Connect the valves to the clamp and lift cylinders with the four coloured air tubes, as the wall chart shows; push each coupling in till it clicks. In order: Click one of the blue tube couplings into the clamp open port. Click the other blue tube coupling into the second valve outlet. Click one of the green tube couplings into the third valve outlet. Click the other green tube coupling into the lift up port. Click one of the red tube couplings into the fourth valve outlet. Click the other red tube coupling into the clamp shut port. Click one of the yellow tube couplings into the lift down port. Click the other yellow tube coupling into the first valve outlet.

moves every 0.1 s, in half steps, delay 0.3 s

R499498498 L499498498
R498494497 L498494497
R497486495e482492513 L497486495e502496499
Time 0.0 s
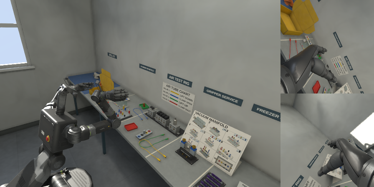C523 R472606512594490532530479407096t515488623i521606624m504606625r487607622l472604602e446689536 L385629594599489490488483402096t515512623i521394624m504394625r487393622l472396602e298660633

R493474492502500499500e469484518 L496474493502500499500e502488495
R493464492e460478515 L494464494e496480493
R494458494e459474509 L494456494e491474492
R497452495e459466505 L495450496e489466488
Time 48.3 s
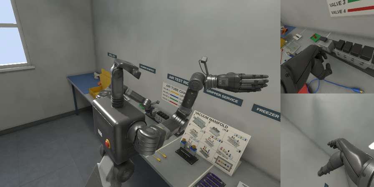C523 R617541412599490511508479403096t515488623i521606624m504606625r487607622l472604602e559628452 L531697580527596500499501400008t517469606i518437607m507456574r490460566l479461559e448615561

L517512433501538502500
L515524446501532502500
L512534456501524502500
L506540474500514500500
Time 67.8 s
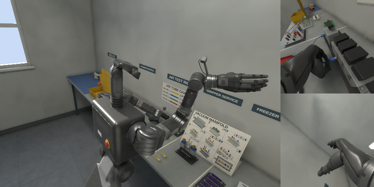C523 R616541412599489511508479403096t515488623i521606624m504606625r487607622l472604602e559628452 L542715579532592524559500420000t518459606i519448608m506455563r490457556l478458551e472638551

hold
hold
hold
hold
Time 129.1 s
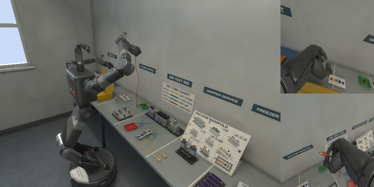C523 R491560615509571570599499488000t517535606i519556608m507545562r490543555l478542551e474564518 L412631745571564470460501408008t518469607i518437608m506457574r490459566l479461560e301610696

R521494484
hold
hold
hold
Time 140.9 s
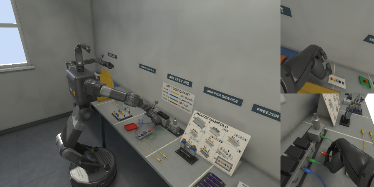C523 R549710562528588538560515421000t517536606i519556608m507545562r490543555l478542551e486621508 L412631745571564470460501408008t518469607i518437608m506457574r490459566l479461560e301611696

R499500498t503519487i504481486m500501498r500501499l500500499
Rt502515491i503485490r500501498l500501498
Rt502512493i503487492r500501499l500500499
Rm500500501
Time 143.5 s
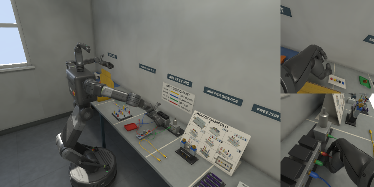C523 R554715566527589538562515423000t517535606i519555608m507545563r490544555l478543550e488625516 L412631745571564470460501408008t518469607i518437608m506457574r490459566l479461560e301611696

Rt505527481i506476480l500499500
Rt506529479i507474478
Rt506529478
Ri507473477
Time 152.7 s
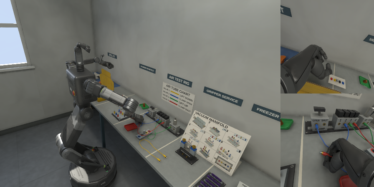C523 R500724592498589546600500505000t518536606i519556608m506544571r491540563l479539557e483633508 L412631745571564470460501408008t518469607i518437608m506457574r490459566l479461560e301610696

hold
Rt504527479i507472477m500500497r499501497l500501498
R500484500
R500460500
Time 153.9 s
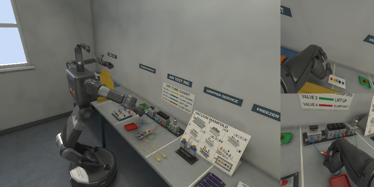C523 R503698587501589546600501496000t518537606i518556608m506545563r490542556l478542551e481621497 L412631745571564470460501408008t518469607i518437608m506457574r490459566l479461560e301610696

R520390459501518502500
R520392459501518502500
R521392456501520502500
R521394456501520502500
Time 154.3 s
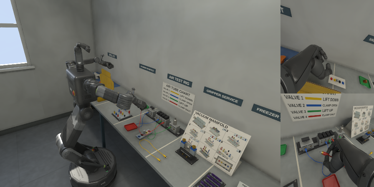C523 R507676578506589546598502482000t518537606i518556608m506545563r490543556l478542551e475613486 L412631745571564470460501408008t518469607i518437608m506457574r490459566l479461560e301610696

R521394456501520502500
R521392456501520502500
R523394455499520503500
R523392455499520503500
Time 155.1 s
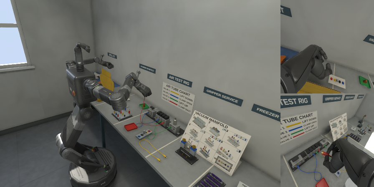C523 R515633560516589544590505456000t518537606i518556608m506545563r490543556l478542551e465608476 L412631745571564470460501408008t518469607i518437608m506457574r490459566l479461560e301610696

R506586563498516501500
R502598565500514500500
R500600564501514502500
R500598562501512502500
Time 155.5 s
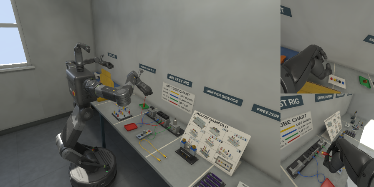C523 R518638567522589540581506442000t518537606i518556608m506545563r490543556l478542551e472604483 L412631745571564470460501408008t518469607i518437608m506457574r490459566l479461560e301610696

R500600557501512502500e542520582
R502602552500514500500e535524579
R500606548500514500500e532530581
R501608543501514502500e524544576
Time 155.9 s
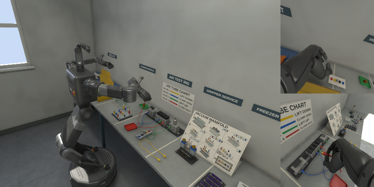C523 R518658580525589538576507435000t518537606i518556608m506545563r490543556l478542551e482606498 L412631745571564470460501408008t518469607i518437608m506457574r490459566l479461560e301610696

R501608538503512501500e518546573
R499608535503512501500e512554569
R499610535500512500500e504576564
R500608537501514502500e493600557
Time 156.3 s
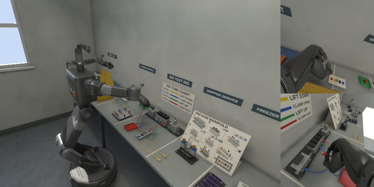C523 R519679589528589536569507428000t518537606i518556608m506545563r490543556l478542551e489612514 L412631745571564470460501408008t518469607i518437608m506457574r490459566l479461560e301611696

R506600536501512502500e484602548
R516588532e479592540
R524566526502504499500e479566532
R524548518
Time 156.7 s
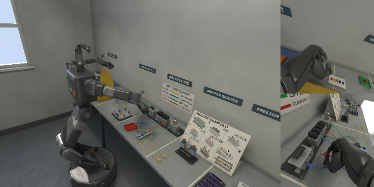C523 R519702597530589534562508422000t518537606i518556608m506545563r490543556l478542551e490627527 L412631745571564470460500408008t518469607i518437608m506457574r490459566l479461560e301611696

R520524512
hold
hold
R501498497
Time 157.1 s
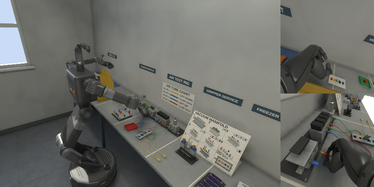C523 R523715602531589533560509420000t518537606i518556608m506545563r490543556l478542551e486641535 L412631745571564470460501408008t518469607i518437608m506457574r490459566l479461560e301610696

hold
hold
R503496501498498501500
R506496503498498504500
R509496504498498504500
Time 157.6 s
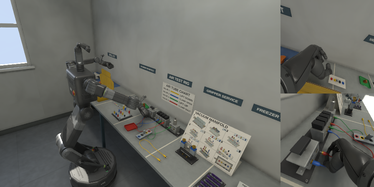C523 R524716603532589533560509420000t518537606i518556608m506545563r490543556l478542551e485642536 L412631745571564470460501408008t518469607i518437608m506457574r490459566l479461560e301610696

R508496502499498503500
hold
hold
R499498498
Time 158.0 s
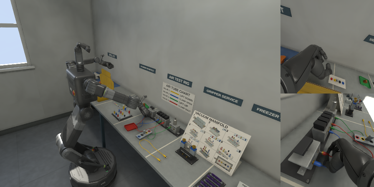C523 R525715604529590532561508421000t518537606i518556608m506545563r490543556l478542551e486641537 L412631745571564470460500408008t518469607i518437608m506457574r490459566l479461560e301610696

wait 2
R502500499
R503500501
R504498502
hold
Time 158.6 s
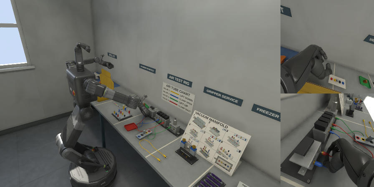C523 R525715604529590532561509421000t518537606i518556608m506545563r490543556l478542551e486641537 L412631745571564470460501408008t518469607i518437608m506457574r490459566l479461560e301610696

R503498501
R504498502
R505498502
R506498503
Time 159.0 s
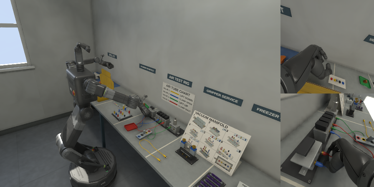C523 R526715604529590532561509421000t518537606i518556608m506545563r490543556l478542551e486641537 L412631745571564470460501408008t518469607i518437608m506457574r490459566l479461560e301610696

hold
R505498502500500500500
hold
hold
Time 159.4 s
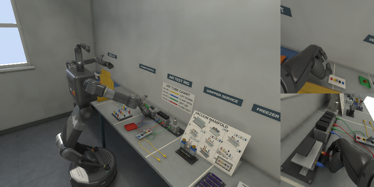C523 R526715605529590532561509421000t518537606i518557608m506545563r490543556l478542551e486641538 L412631745571564470460501408008t518469607i518437608m506457574r490459566l479461560e301610696

hold
hold
R503498501
hold
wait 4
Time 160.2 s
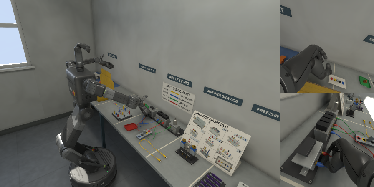C523 R527715605529590532561508421000t518537606i518557608m506545563r490543556l478542551e486641538 L412631745571564470460501408008t518469607i518437608m506457574r490459566l479461560e301610696

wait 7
R503494501
R501492502502498499500
R503490505
R507492508
R509492511
R511492515
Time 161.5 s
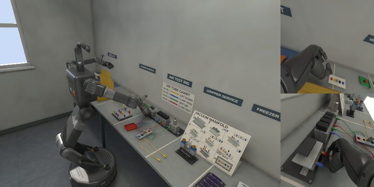C523 R527715605529590533561509422000t518537606i518557609m506545563r490543556l478542551e486641538 L412631745571564470460501408008t518469607i518437608m506457574r490459566l479461560e301610696

R512492516
R513492518
R515490519
R516492521
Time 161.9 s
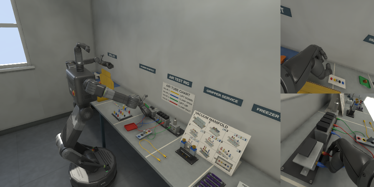C523 R527715605529590532561508421000t517537606i518557609m506545563r490543556l478542551e486641539 L412631745571564470460501408008t518469607i518437608m506457574r490459566l479461560e301610696

R516492523
R512496521502498499500
R512494521
hold
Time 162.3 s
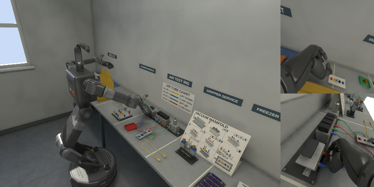C523 R528714607529590532561508421000t515538605i518558609m506545563r490543556l478542551e485641540 L412631744571564470460501408008t518469607i518437608m506457574r490459566l479461560e301610696

hold
hold
R505496509t504514492i504482490 Lt500503500i500498500
R498496501t501500500i500499500
R498496501t500499500i500501500
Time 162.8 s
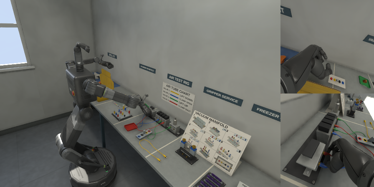C523 R528714607529590532561509421000t515539605i518559609m506545563r490543556l478542551e485641541 L411630744571564470460501408008t518469607i518437608m506457574r490459566l479461560e301610696

Rt500499500i500502500
Rt500498500i500501499
R498496501t501496500i500501499 L501496493
R499480498t502492502i500503498m500499504r500498504l500499503e506486499 L508496473501502502500
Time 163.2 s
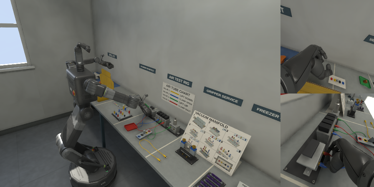C523 R528714607530590533562509422000t514538605i518561610m506545563r490543556l478542551e486641539 L412631745571564470460501408011t518472607i518435608m506457574r490459566l479461560e301610696

R502458492500498500500t503491502m500500506r500499504e511474487 L515496446503506505500
R511438471502492496500t502495501i500501499m500500506r500498507l501498506e514462451 L524494416505510509500
R519430448504484495500t501500500i500499500m500500506l500499503 L528490395508512509500
R523432432507476492500m500499505r500500503 L532490381508514509500
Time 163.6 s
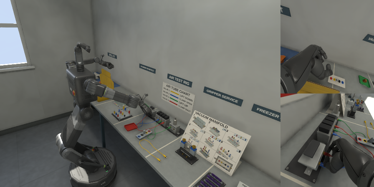C523 R528711607529590533562509422006t516532606i518564608m506544565r490542558l478541552e486640539 L413631742570564469459500409011t518472607i518435608m506457574r490459566l479461560e301610696

R526434428508470491500r500500502l500500502 L532492378508514509500
R523430434510468490500m500500502r500500502 L532494381506514510500
R519420448513466490500 L534494385506514510500
R516412454514468492500r500500502l501500502e473450403 L534494385506514510500
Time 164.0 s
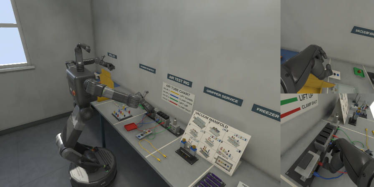C523 R532698597529587540571508430008t517531606i518564608m506543573r490541563l478540556e488633525 L418630722563570467452502412011t518472607i518435608m506457574r490459566l479461560e300610695

R517408456512468493500e467452409 L534494385506514510500
R517408456512468493500e461456414 L532494386506514510500
R515410457514466492500e455460415 L534494385506514510500
R515408457514466492500 L534494385506514510500e580476528
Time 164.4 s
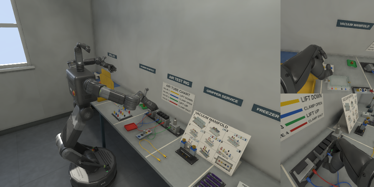C523 R536682587523582553586508449007t517531606i518564608m506543574r490541566l479539559e484624504 L425629698555576465444502417012t518472607i518435608m506457574r490459566l479461560e305609698

R516410459512468493500 L532496386506514510500e590468525
R519406460514468492500 L534498385506514510500e606462521
R518412458512468493500 L531508388506514510500e614468514
R518410458512466493500 L530532398508514509500e614480507
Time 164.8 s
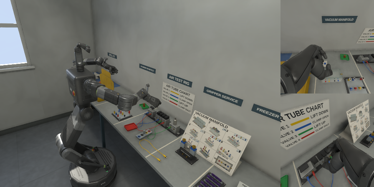C523 R538664579514576564595507471007t517531606i518564608m506543574r490541566l479539559e475615487 L431629675546581464436501423012t518472607i518435608m506457574r490459566l479461560e319606704

R515412462512468493500 L524558413508514509500
R513418465512470493500 L519572432507514508500
R511428471510474494500 L512570447506512506500
R507444480509480495500 L508558466505508504500
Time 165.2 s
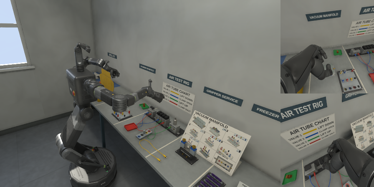C523 R542645571502569572600504493007t517531606i518564608m506543574r490541566l479539559e467612477 L437633653536586464429500429012t518472607i518435608m506457574r490459566l479461560e341600707

R502458487506484494500 L505542476502506503500
R499476494 L502522487
hold
L498498501502500499500
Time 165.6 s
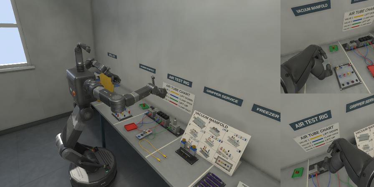C523 R544632566493564577600500509007t517531606i518564608m506543574r490541566l479539559e464611475 L440646643530589465424500435012t518472607i518435608m506457574r490459566l479461560e356604706

hold
hold
hold
hold
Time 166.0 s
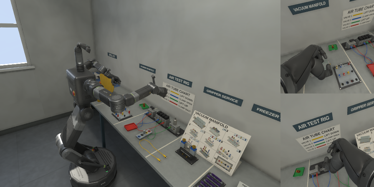C523 R544631565492564577599499512007t517531606i518564608m506543574r490541566l479539559e464611474 L440648642529589465424500435012t518472607i518435608m506457574r490459566l479461560e358605706

R498498504 L496498505
R496498505 L494498506
L494498506
R497498502
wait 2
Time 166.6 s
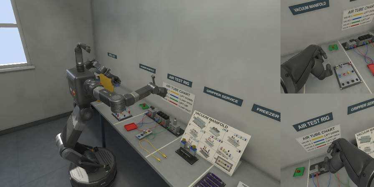C523 R544631565492564577599499512007t517531606i518564608m506543574r490541566l479539559e464611474 L439648643529589465424500435012t518472607i518435608m506457574r490459566l479461560e358605706

hold
B500497500
B500492500
B499486500
B499482500
B499477500
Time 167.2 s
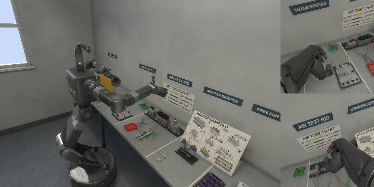C523 R544631565492564577599499512007t517531606i518564608m506543574r490541566l479539559e464611474 L439648643529589465424500435012t518472607i518435608m506457574r490459566l479461560e358605706

B499473501
B499469501
B498465501
B498461500
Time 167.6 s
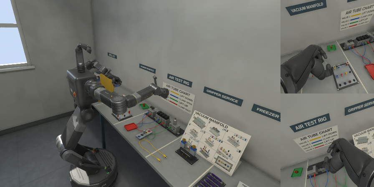C523 R548631559492564577599499512007t517531606i518564608m506543574r490541566l479539559e468611468 L443648637530589465424500435012t518472607i518435608m506457574r490459566l479461560e362605700

B498457500
B498453500
B498450501
B498447501
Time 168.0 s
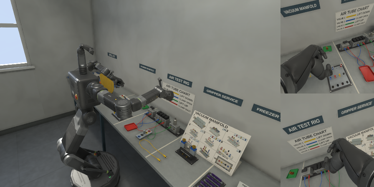C523 R556631547492564577599499512007t517531606i518564608m506543574r490541566l479539559e476611456 L451648625530589465424500435012t518472607i518435608m506457574r490459566l479461560e369605688

B498444501
B498442501
B497440501
B497438501
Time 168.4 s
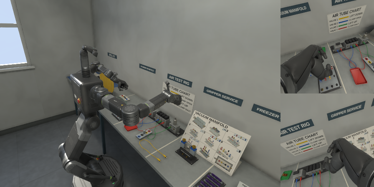C523 R568631530491564577599499512007t517531606i518564608m506543574r490541566l479539559e489611439 L463648607530589465424500435012t518472607i518435608m506457574r490459566l479461560e381605670

B497436500
B497434500
B497435501
B498434501
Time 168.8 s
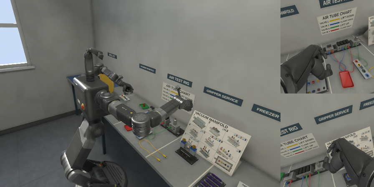C523 R582631509491564577599499512007t517531606i518564608m506543574r490541566l479539559e503611418 L477648586530589466424500435012t518472607i518435608m506457574r490459566l479461560e395605649

B498433501
B497435501
B497435501
B497436501
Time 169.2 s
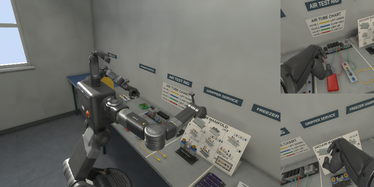C523 R598631486491564577599499512007t517531606i518564608m506543574r490541566l479539559e519611395 L493648563530589466424500435012t518472607i518435608m506457574r490459566l479461560e411605626

B497437501
B497439501
B498441501
B498443501
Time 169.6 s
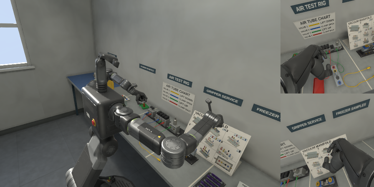C523 R614631464491564577599499513007t517531606i518564608m506543574r490541566l479539559e535611372 L509648540530589466424500434012t518472607i518435608m506457574r490459566l479461560e426605603

B498446500
B498449500
B498452501
B498456501
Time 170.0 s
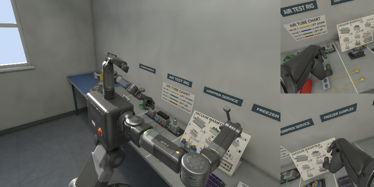C523 R628631443491564577599499513007t517531606i518564608m506543574r490541566l479539559e550611351 L523648519530589466425500434012t518472607i518435608m506457574r490459566l479461560e440605582

B498460500
B498464500
B498467501
B499472501
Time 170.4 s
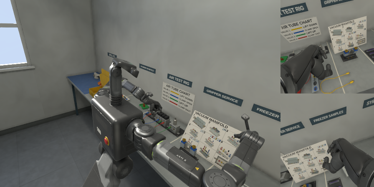C523 R640631426490564577599499513007t517531606i518564608m506543574r490541566l479539559e562611334 L535648502530589466425500434012t518472607i518435608m506457574r490459566l479461560e451605565

B499476500
B499482500
B500486500
B500491500
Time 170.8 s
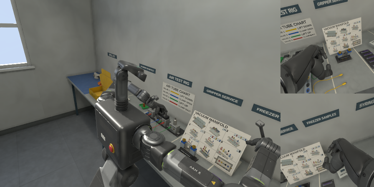C523 R648631415490564577599499513007t517531606i518564608m506543574r490541566l479539559e570611323 L543648491530589466425500434012t518472607i518435608m506457574r490459566l479461560e459605553

B500495500
hold
hold
hold
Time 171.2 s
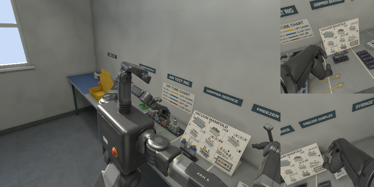C523 R652631410490564577599499513007t517531606i518564608m506543574r490541566l479539559e574611318 L546648485530589466425500434012t518472607i518435608m506457574r490459566l479461560e463605548

hold
hold
L497522499
L496548500
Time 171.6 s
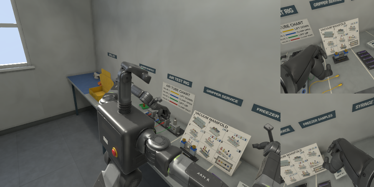C523 R652631410490564577599499513007t517531606i518564608m506543574r490541566l479539559e574611317 L546648485530589466425500434012t518472607i518435608m506457574r490459566l479461560e463605547

L495578498
L495594498500502500500
L496606498e502564499
L496606498500502500500e502562495
